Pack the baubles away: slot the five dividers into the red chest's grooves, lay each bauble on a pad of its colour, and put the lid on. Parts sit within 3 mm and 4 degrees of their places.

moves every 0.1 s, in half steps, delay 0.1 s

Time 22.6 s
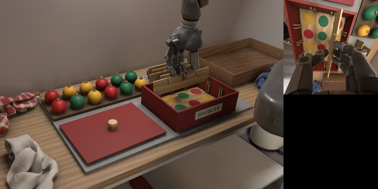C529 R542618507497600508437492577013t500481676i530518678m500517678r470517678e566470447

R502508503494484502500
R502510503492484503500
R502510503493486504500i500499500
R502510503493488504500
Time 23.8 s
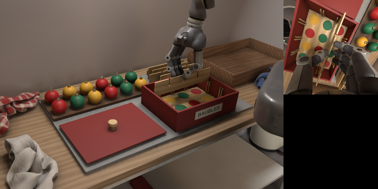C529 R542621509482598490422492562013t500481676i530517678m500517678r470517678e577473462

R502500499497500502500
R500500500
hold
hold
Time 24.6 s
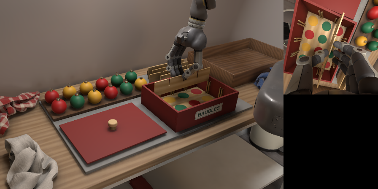C529 R542621509480597489425492566013t500481676i530517678m500517678r470517678e578473463

R501500497500518500500
R499500498502520499500
R496500498502520499500
R497500495502518496500
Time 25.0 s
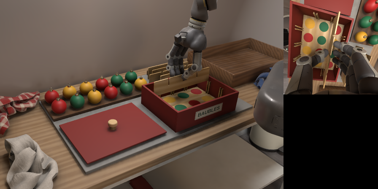C529 R542621508479598493436492576013t500481676i530517678m500517678r470517678e577472462

R498502497506516494500
R499502498507514493500
R498502497508510490500
R498504497511506488500
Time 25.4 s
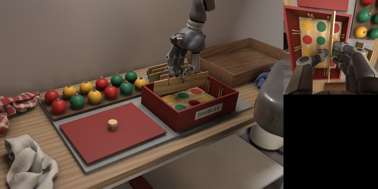C529 R541621508483599499445492583013t500481676i530517678m500517678r470517678e574471458

R499504498512502490500
R499502498511502491500
R499502498509502492500
R499502498507500493500
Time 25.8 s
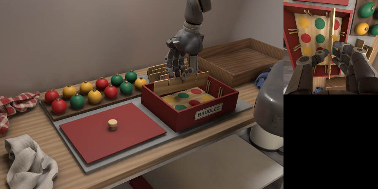C529 R541622508491599507446489584013t500481676i530517678m500517678r470517678e568471452

R500502500505500497500
hold
hold
hold
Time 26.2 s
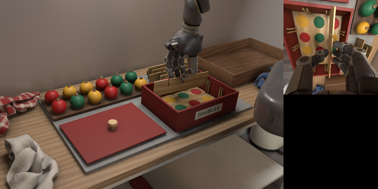C529 R541622508493599510446488583013t500481676i530517678m500517678r470517678e566471450

R499502503496500501500
R500504507489498502500
R501508509488498503500
R502510506488500503500
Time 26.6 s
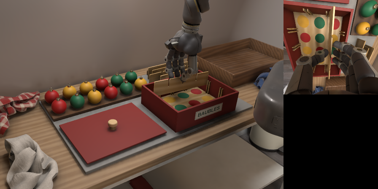C529 R541623509492600505445491583013t500481676i530517678m500517678r470517678e566472452

R501506502492500503500
R500504500
hold
hold
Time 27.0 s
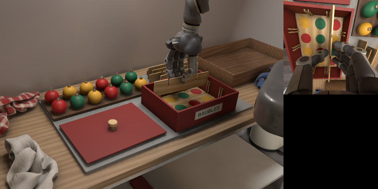C529 R541625509491600500445494584013t500481676i530517678m500517678r470517678e567474457

hold
Rt500505500i500495500m500495500r500495500
hold
Rt500505500
Rt500505500i500495500m500495500r500495500
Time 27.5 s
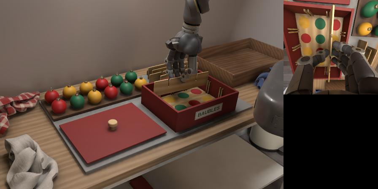C529 R541625509491600501446494584005t500484676i530513678m500513678r470513678e567474457

Rt500505500i500495500m500495500r500495500
Rt500501500i500495500m500495500r500495500
Rt500505498i500498499m500498499r500498499
Rt500516492i500493496m500494496r500494496
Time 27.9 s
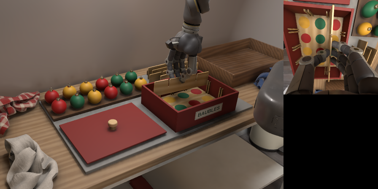C529 R541624509491600501446494584001t500486677i530510679m500510679r470510679e567474457

Rt500526486i500489494m500489494r500489494
Rt500527485i500487494m500487494r500487494
hold
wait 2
Ri500487494
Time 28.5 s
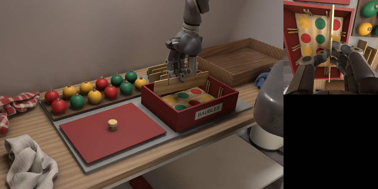C529 R541625509491600501446494584000t500488675i530509678m500510677r470510677e567474457

R500498500
R497496499501500497500
R497494499504500495500
R496492498504500495500
R498490497504500495500
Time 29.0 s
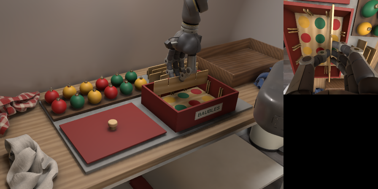C529 R541624509493600502446494584000t500488675i530509677m500510677r470510677e566474455

R497490499504498495500
R497492499502500496500
R497492499502500496500
R499492498
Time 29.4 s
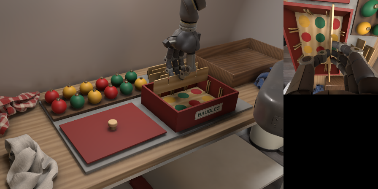C529 R540622509496600504445494583000t500488675i530509677m500510677r470510677e564473452

hold
R500498500
hold
R500498500
hold
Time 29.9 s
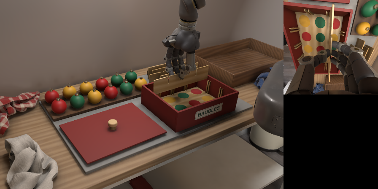C529 R540621509497600505445494583000t500488675i530509677m500510677r470510677e564472450

hold
R506502494503502501500
R510502486505504504500
R509500485505504504500
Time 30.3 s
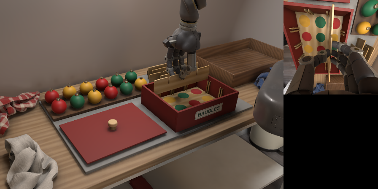C529 R541621508496600506446493584000t500488675i530509677m500510677r470510677e564472450

R508500490504504502500
R504502495503502501500
hold
hold
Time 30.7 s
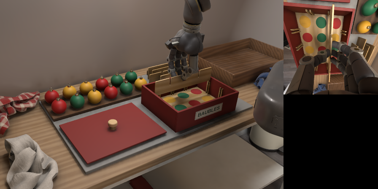C529 R542621506495599509448489585000t500488675i530509677m500510677r470510677e566470448

hold
R500506500
R500514500
R500518500
R500520500
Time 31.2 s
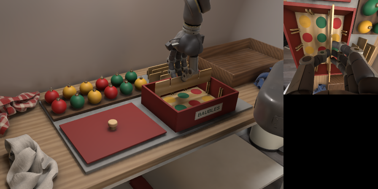C529 R542623506495599509448490585000t500488675i530509677m500510677r470510677e565471449

R499524498
R500528500
R500530500
R500530500
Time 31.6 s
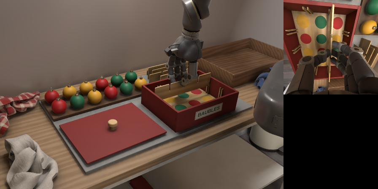C529 R542628506495599509448490585000t500488675i530509677m500510677r470510677e563474453

R500528500
R500528500
R500522500
R500516500
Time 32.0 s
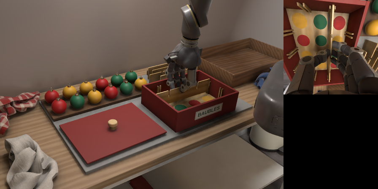C529 R542635506495599509448490585000t500488675i530509677m500510677r470510677e561478458

R500508500
hold
hold
Rt500513494i500493497m500493497r500493497
Rt500499500i500499500m500499500r500499500
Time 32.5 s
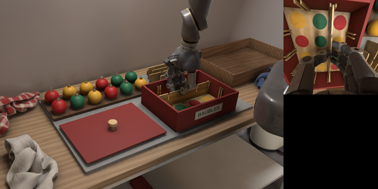C529 R542637506495599509448490585000t500488675i530509677m500510677r470510677e561479459

Rt500498500i500501500m500501500r500501500
Rt500498500i500503500m500503500r500503500
Rt500498500i500503500m500503500r500503500
hold
hold
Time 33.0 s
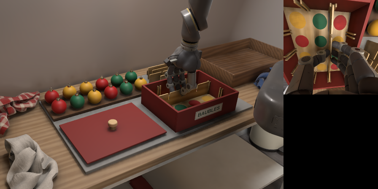C529 R542637506495599509448490585004t500485676i530512678m500512678r470512678e561479459

Ri500502500m500501500r500501500
R500494500t500499500m500501500r500501500
R500484500m500502500
R500466500t500499500r500501500
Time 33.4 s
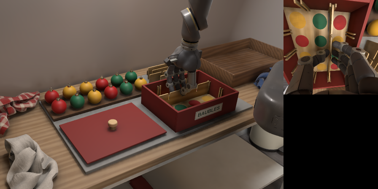C529 R542636506495599509448490585006t500484676i530514678m500514678r470514678e561479459

R500444500
R499440520
R495450558
R491470589497500499500
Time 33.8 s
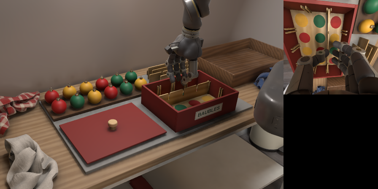C529 R542625509494599509448489584008t500483676i530514678m500515678r470514678e564473453

R493488603496500498500
R493496603
R491498604499498498500
R492502601
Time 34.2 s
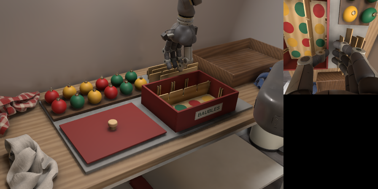C529 R540622532496600507447492585008t500483676i530514678m500515678r470515678e563479461

R493508595500500500500e486550552
R494512578498500501500e489550545
R493518559e493544538
R497520540e497532528
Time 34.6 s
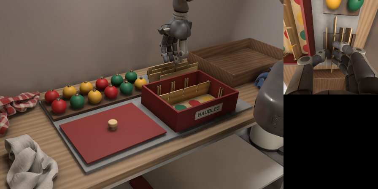C529 R538624551496600505447494584008t500483676i530514678m500515678r470515678e560490472

R499518520
R499512506
hold
hold
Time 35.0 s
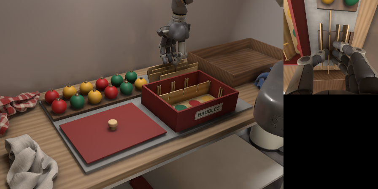C529 R538627555496600505447493584008t500483676i530514678m500515678r470515678e559496477

R502500499
hold
R500504500499500498500
R502512499498498497500
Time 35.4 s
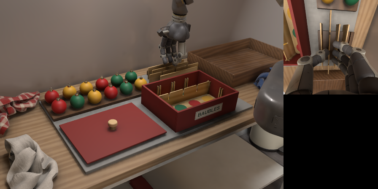C529 R538627555496600505447493584008t500483676i530514678m500515678r470515678e559495477

R502522499496498498500
R502526499
R502526499
R500526500
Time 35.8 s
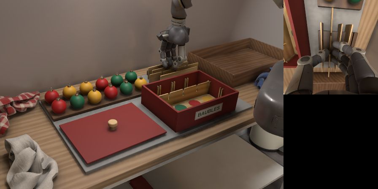C529 R539632554497600503446496584008t500483676i530514678m500515678r470515678e558499479

R498522501
R500518500
R502510499
Rm500501501
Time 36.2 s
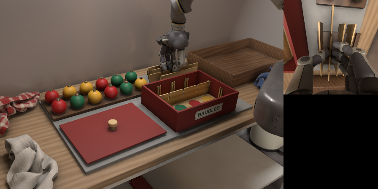C529 R539636554497600504446495584007t500483676i530514678m500514677r470514677e558501480

R500504500499500498500i500501501r500502501
hold
Rt500499500m500502501
Rt500504500i500496500m500496500r500496500
Ri500495500
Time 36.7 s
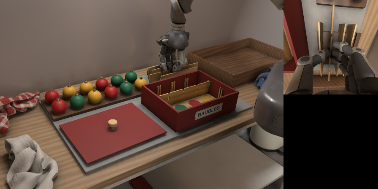C529 R539636554498600504446496584007t500484675i530514678m500514678r470514678e558501480

Ri500495500m500496500r500496500
Rt500499500i500495500m500496500r500496500
Rt500505498i500498499m500498499r500499499
Rt500515493i500493496m500494497r500494497
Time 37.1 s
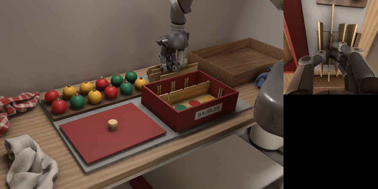C529 R539637554498600503446496584002t500486676i530510679m500510678r470510678e558502481

Rt500525487i500489494m500490495r500490495
R500500500t500526486i500487494m500488494r500488495
Rm500487494
Rt500524487r500487494
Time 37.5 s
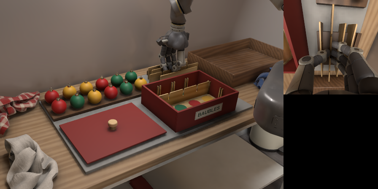C529 R539637554498600503446496584000t500488675i530509678m500510677r470510677e557502481

R500498500503500501500
R502492499505500504500i500487494
R501474497509500506500
R502446499509500506500
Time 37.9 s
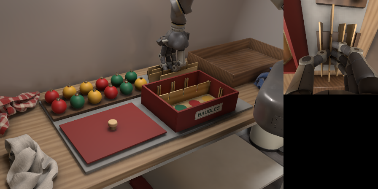C529 R539636554497600505446494584000t500488675i530509677m500509677r470509677e558500480

R499418498505500504500
R500400500
R504406481500500500500
R511426447
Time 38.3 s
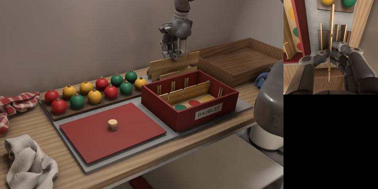C529 R539620554493599510446488583000t500488675i530509677m500509677r470509677e562489473

R518452417498500501500
R521476400
R522494395497502502500
R521500393
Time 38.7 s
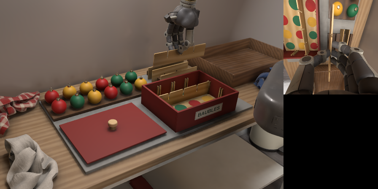C529 R542608538492599510446487583000t500488675i530509677m500509677r470509677e568475459

R520500391
R523500392497500502500
R523502397
R522502402
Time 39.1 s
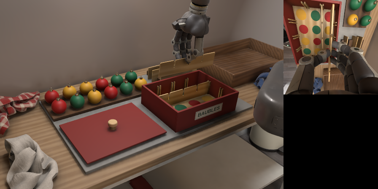C529 R547608514490599509447487584000t500488675i530509677m500509677r470509677e576465446

R517506413497500499500
R514512429
R510516453
R505516475498500501500
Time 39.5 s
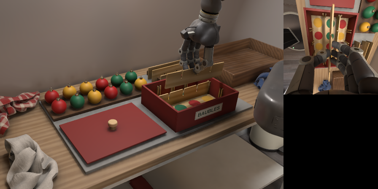C529 R551610495490599508447487584000t500488675i530509677m500509677r470509677e582460437

R501512490
R501506497497500499500
hold
hold
